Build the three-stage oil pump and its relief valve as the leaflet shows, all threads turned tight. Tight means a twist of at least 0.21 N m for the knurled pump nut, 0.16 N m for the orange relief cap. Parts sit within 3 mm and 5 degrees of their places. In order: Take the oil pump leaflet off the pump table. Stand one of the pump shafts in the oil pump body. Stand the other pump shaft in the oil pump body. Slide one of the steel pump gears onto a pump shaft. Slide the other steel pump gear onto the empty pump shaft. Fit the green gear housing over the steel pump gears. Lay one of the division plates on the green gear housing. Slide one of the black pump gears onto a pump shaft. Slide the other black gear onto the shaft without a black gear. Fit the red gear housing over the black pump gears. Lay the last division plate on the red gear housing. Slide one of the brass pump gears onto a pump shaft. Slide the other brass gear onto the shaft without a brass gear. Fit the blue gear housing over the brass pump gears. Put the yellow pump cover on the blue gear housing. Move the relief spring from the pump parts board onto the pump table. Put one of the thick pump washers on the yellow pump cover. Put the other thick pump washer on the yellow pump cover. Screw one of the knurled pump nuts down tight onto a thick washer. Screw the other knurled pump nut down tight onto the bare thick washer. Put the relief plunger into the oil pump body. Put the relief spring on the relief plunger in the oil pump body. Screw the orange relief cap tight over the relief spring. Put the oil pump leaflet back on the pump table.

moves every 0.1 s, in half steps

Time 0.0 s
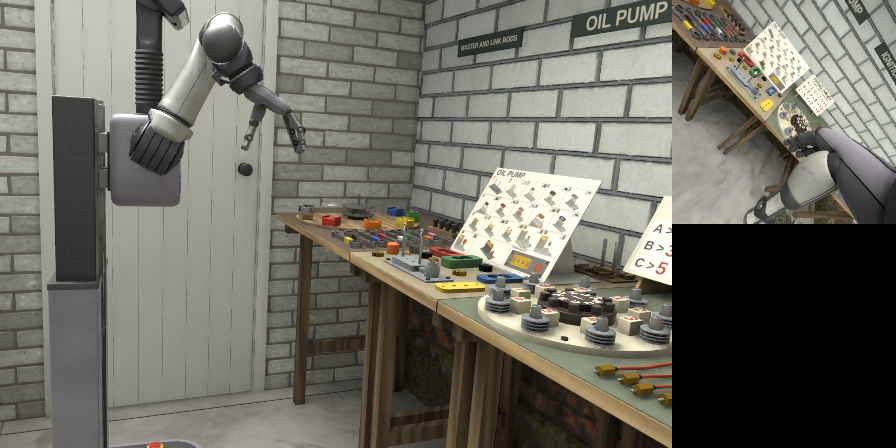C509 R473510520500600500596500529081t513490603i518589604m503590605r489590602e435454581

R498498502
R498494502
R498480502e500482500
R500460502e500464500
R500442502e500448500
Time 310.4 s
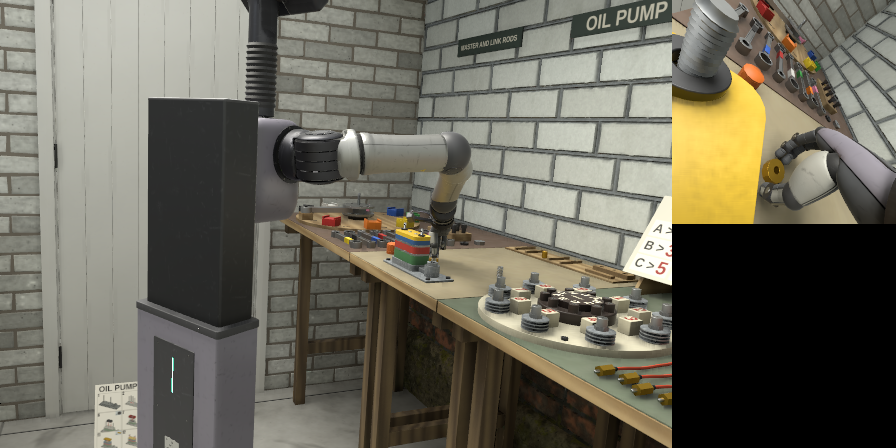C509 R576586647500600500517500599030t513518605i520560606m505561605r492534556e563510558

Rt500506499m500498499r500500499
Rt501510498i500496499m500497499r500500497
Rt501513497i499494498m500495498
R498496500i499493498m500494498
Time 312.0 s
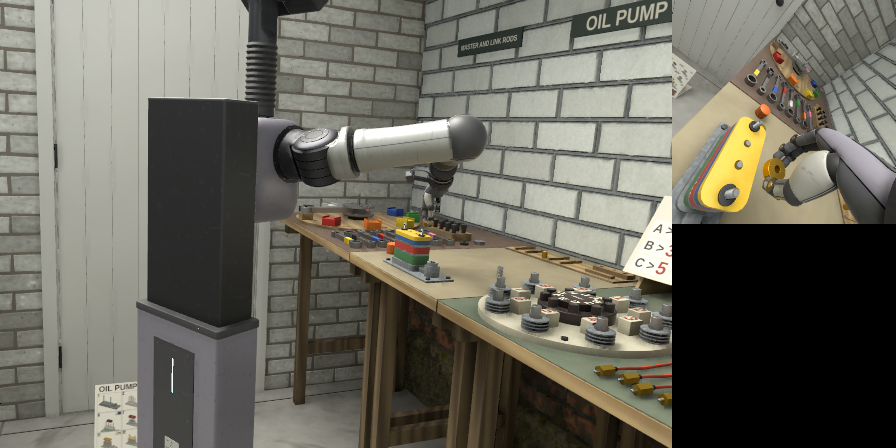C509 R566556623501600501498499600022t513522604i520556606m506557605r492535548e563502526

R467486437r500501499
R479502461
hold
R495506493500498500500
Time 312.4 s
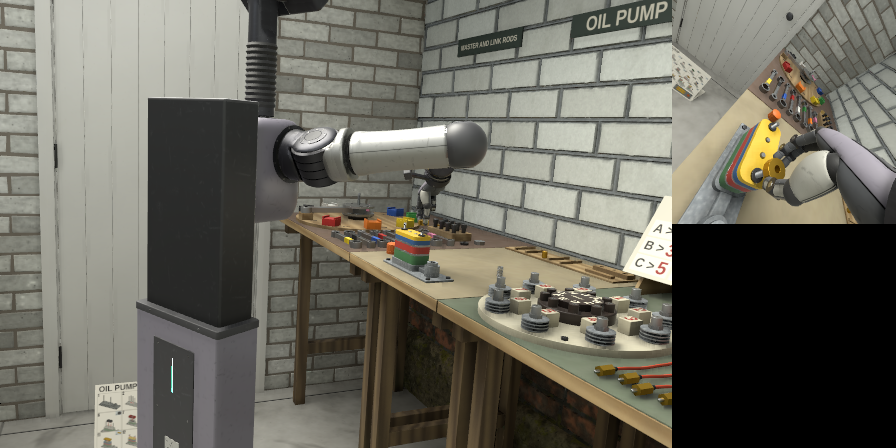C509 R562555614500600500493500600022t513522604i520556606m506557605r492536547e561505518

hold
hold
hold
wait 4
R496504501
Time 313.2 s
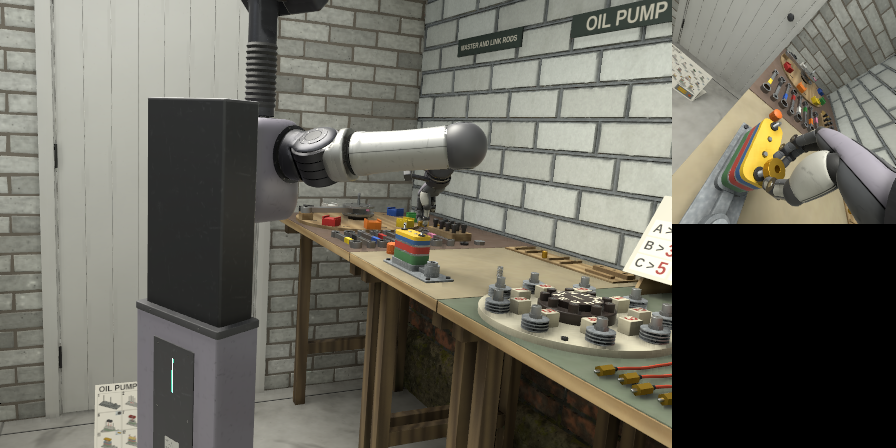C509 R562556614500600500492500600022t513522604i520556606m506557605r492536547e561505517

R496510501
R494516499
R496518501
R498518500
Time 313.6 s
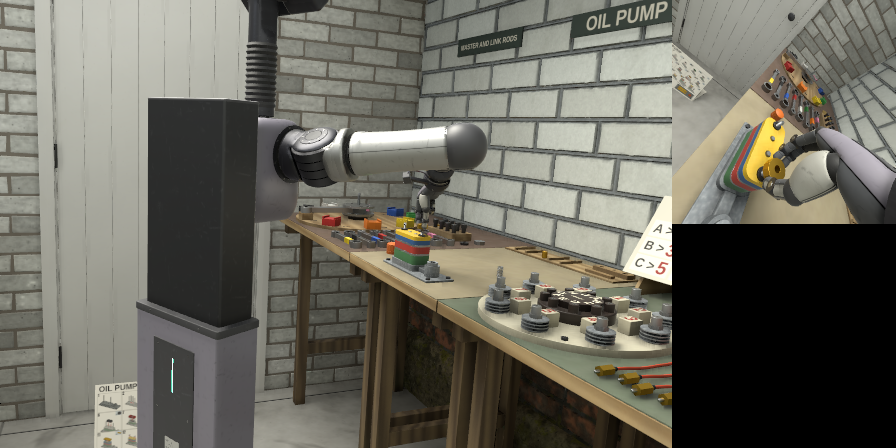C509 R561558614500600500492500600022t513522604i520556606m506557605r492536547e561505517

R498518500500508500500
R498514500498538500500e500506498
R496508499498574500500e500502498
R498502500498604500500e503496508
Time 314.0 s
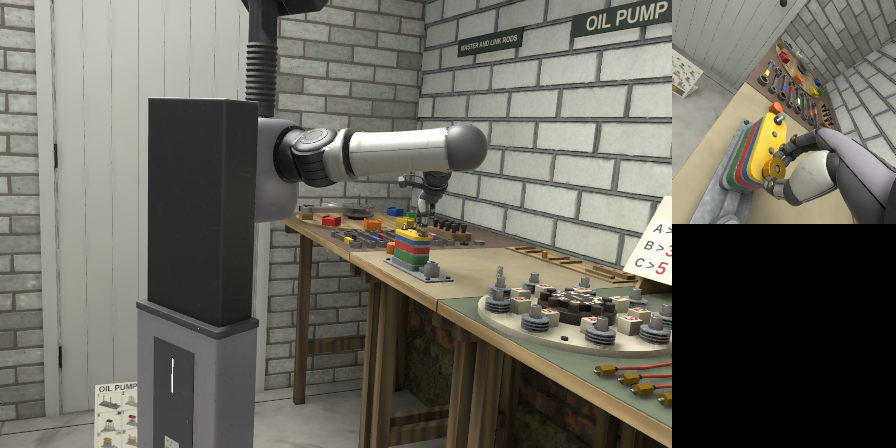C509 R561560614500600499507501600022t512523604i520557606m506558605r492536547e561506517

R498500500502620498500
R498500500502628498500
R500500500504628497500t504511497i499492498m499493498
R500500500504598497500
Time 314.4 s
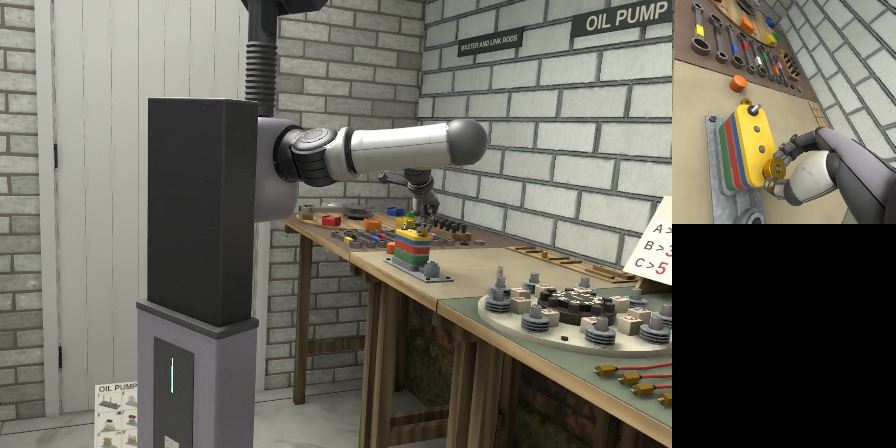C509 R561560614499600499565501576021t512523604i520557606m505558605r492536547e563503524

R500498500504560497500
R500498500502528498500
hold
Ri499493498m500496499
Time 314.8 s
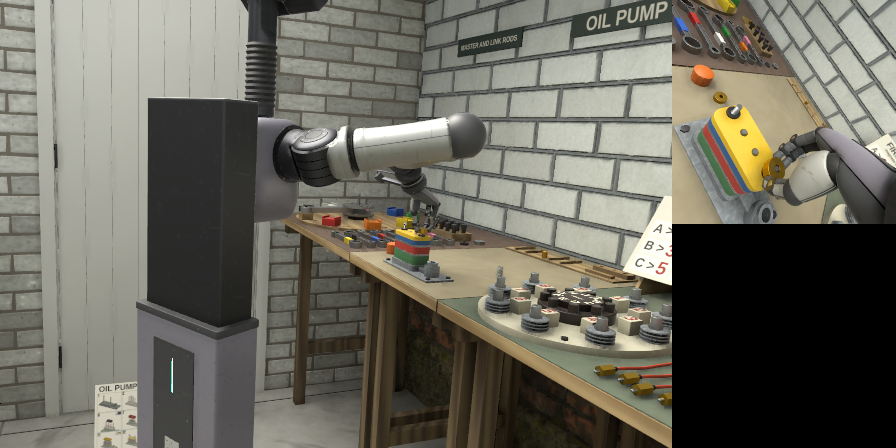C509 R561560614500600501582500557021t514523604i520557605m505556605r492536547e563500529

R498500500
hold
Rt501510497i499494498
R505500505t500504499i500498499m500499499
R512500512t500499500i500501500m500501500
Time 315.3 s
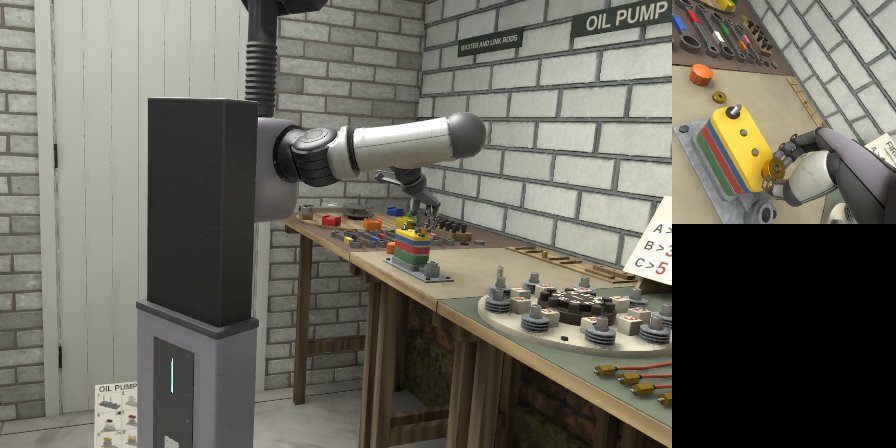C509 R561560614500600500583500556023t513521604i520556605m505556605r492536547e563500529

R514500522500496500500t500498500i500502500m500502500
R512500532500492500500t500499500i500504501m500504501
R512500536500488500500t501500499i500505500m500505500
R514500536500486500500t502501499i500505500m500505500r500499503
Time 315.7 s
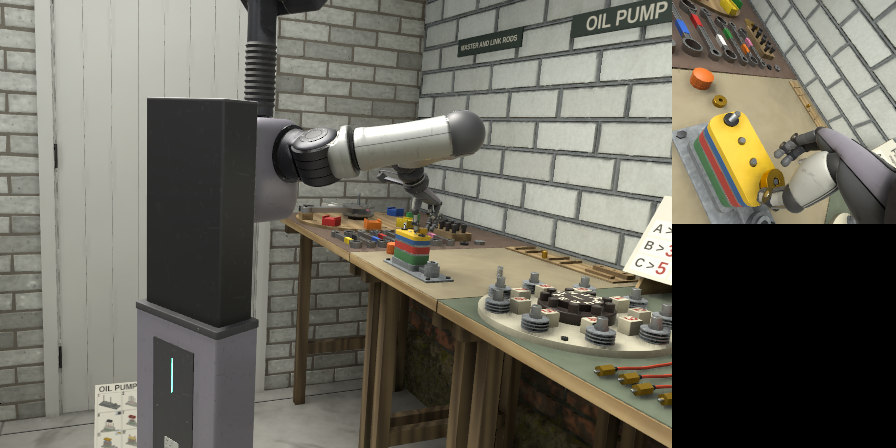C509 R563560618500600500580500560039t512509605i520561605m505561605r492536547e563499532

R520500531500486498500t502505499r500499504
R524500522500486498500t501509499r500499505
R528500509500486498500t499512499r500499505
R530500499500486500500t496514499
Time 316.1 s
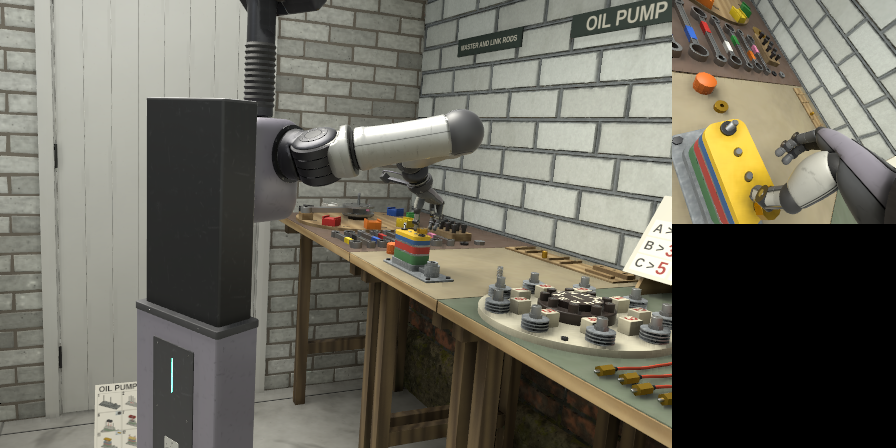C509 R566560621500600500576500565041t520510604i520563605m505563605r492534553e564499533

R526500485500486500500t492515499r500500503
R518500477500486500500t491512500
R507500470500484500500r500500501
R491500471500484500500t487499500
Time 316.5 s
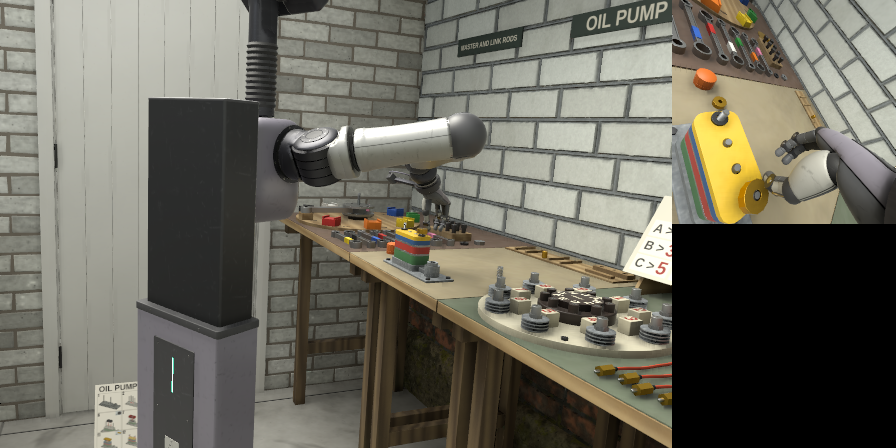C509 R569560619500600500571500570024t516527603i520563605m505563605r492534556e563501529

R478500477500484500500t489494501
R469502485500484500500t492491501
R465500496500484500500t497488501
R467500506500484500500t501487502
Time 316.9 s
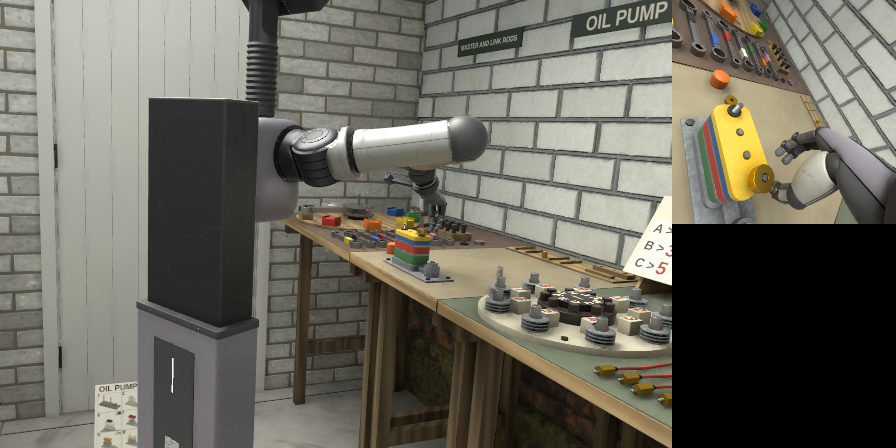C509 R566560616500600500565500576029t503522603i520563605m505563605r492534556e563502525

R471500517500486500500t504487502
R474500527500486500500t508490502
R485500533500486500500t511495501
R498498533500486500500t513500501
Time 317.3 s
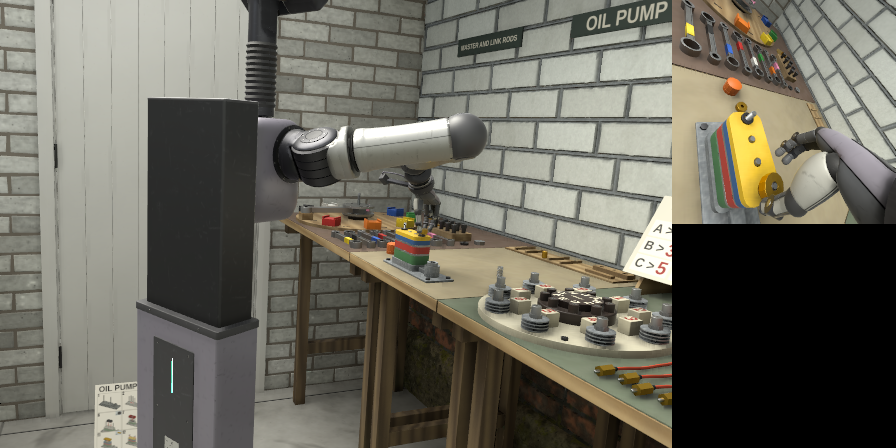C509 R562561619500600500560500580045t504505604i520563605m505563605r492534556e563501527

R511498529502486500500t512506501
R520498523502486500500t509511500
R526500512502484500500t505515500e501512494
R526500499500484500500t500517499
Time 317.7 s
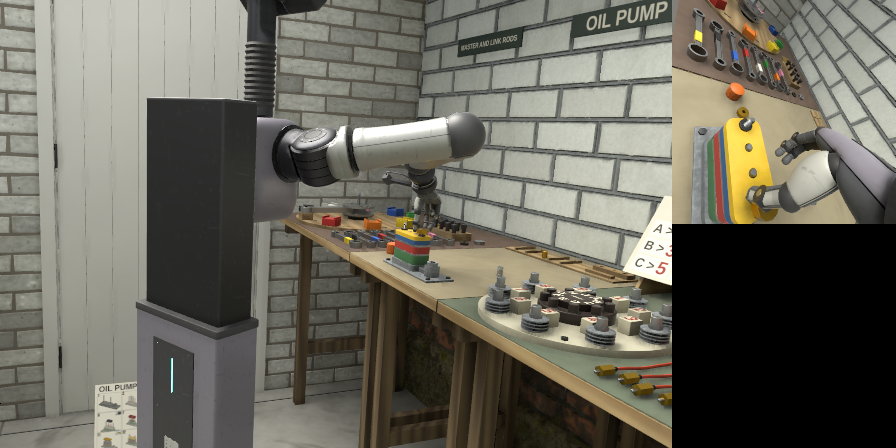C509 R564560622500600500553500585044t524507604i520563605m505563605r492534556e563501529

R524500488500484500500t497516499
R519500478500486498500t493513499
R507502472500486498500t490506500
R493500471500484498500t488499501
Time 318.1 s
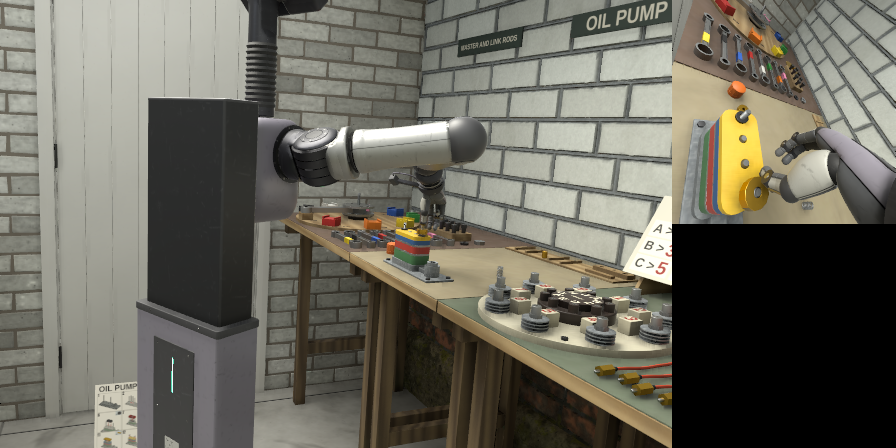C509 R567560620500600500547500589022t522529601i520563605m505563605r492534556e563503526

R479502473500484500500t488493502
R470502481500484500500t486487503
R466500490500484500500t488480504
R461500499498484500500t492475504
